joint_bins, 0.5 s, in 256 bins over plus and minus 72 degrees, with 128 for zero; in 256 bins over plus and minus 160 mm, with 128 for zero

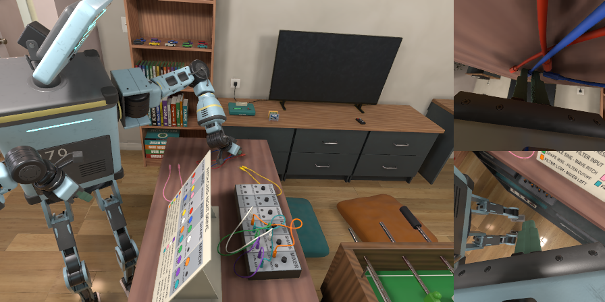R joints 99 31 -78 131 -86 69 -9, 288 9 186, -16 50 -85, 95 30 0, 0. L joints 89 116 -120 120 24 -76 -41, 94 710 16, -19 74 -64, -97 -25 0, 8. Torso joints 469. Base. Camera 1005 -9 781, -68 48 -55, 54 84 7

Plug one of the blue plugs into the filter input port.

128 128 128 128 128 128 128 1 127 139 145 133 149 130 113 0 128 128 128 128
